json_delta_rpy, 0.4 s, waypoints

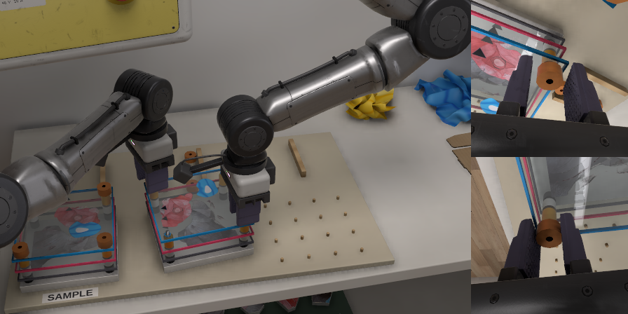R -36 -238 906, 0 0 -100, 100 0 0, 24. L 102 -112 907, 0 0 -100, 98 18 0, 34. Base. Camera -801 46 1628, 76 -26 -60, -33 -94 0

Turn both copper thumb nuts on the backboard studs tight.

{"right": {"position": {"x": 0.2, "y": 1.0, "z": 0.0}, "rotation": {"roll": 0.0, "pitch": 0.0, "yaw": -57.9}, "grip": 0.15}, "left": {"position": {"x": 0.2, "y": -0.5, "z": 0.5}, "rotation": {"roll": 0.1, "pitch": -0.2, "yaw": -49.5}, "grip": 0.14}}
